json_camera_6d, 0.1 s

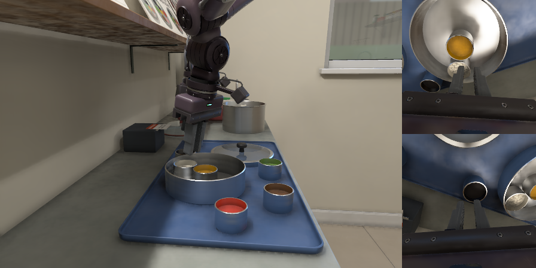R -39 -18 787, -18 97 16, 39 22 -90, 17. L -19 30 626, -16 92 36, -61 20 -77, 17. Base. Camera 280, -1 -97 -24
{"right": {"position": [-0.039, -0.018, 0.787], "rotation": [0.903, 0.101, 0.417, 0.389, 0.216, -0.896], "gripper": 0.017}, "left": {"position": [-0.019, 0.030, 0.626], "rotation": [0.779, 0.340, -0.527, -0.606, 0.196, -0.771], "gripper": 0.017}, "base": [0.000, 0.000, 0.000]}

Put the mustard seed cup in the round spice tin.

{"right": {"position": [-0.041, -0.007, 0.773], "rotation": [0.903, 0.103, 0.418, 0.389, 0.217, -0.895], "gripper": 0.017}, "left": {"position": [0.004, 0.036, 0.576], "rotation": [0.780, 0.335, -0.529, -0.607, 0.200, -0.769], "gripper": 0.017}, "base": [0.000, 0.000, 0.000]}
